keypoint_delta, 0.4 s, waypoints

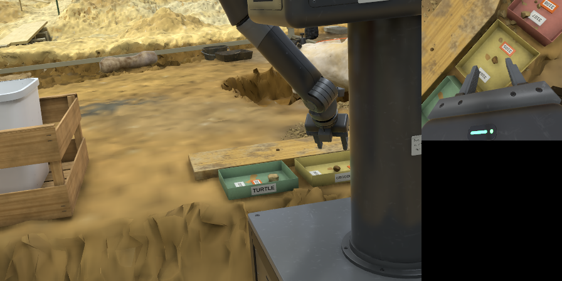R 308 433 1320, 26 78 56, 90 1 -43, 60. Camera 531, -3 28 96, 100 10 0

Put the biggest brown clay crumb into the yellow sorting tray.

R493467486500501499500500499
